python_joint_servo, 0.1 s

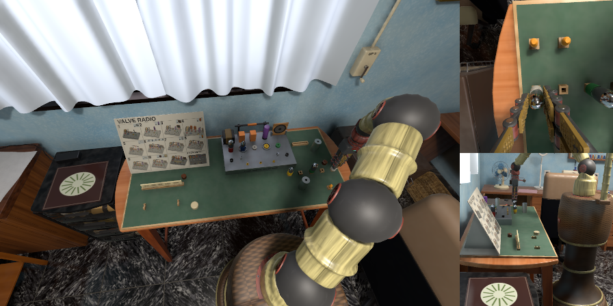R joints 49 35 32 73 0 41 -43, 460 -495 80, 0 0 -100, 11 99 0, 25. Torso joints 263. Base. Camera 48 168 960, 56 -13 -82, -23 -97 0
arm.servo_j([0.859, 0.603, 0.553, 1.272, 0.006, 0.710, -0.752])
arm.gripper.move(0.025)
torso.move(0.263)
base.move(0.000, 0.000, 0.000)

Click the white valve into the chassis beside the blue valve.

arm.servo_j([0.859, 0.598, 0.550, 1.274, 0.005, 0.716, -0.752])
arm.gripper.move(0.017)
